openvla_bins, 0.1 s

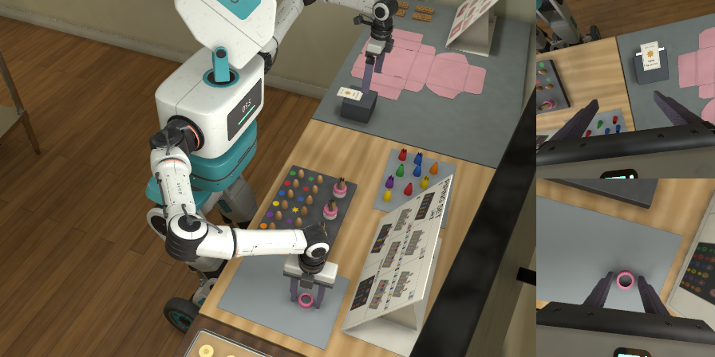R 103 329 1373, -2 70 71, 96 23 -19, 57. L 356 -340 1735, -2 70 71, 44 -63 64, 128. Base. Camera 1223, 2 -70 -71

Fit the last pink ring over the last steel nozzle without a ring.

128 128 128 128 127 127 35 128 128 128 128 128 128 255 128 128 128
